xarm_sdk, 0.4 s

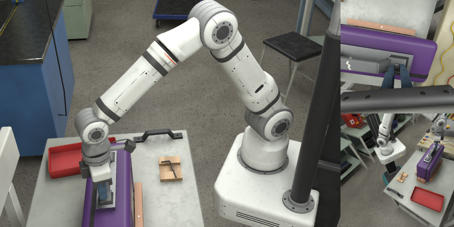R 414 397 975, 0 0 -100, -67 74 0, 12. Base. Camera -68 1035 1793, 32 -74 -59, -92 -39 -2
arm.set_servo_cartesian([413.6, 397.1, 974.6, 179.8, 0.0, -137.9])
arm.set_gripper_position(95)
base.move(0.0, 0.0, 0.0)

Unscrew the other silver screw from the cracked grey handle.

arm.set_servo_cartesian([414.2, 396.7, 974.2, 179.8, -0.1, -143.4])
arm.set_gripper_position(3)
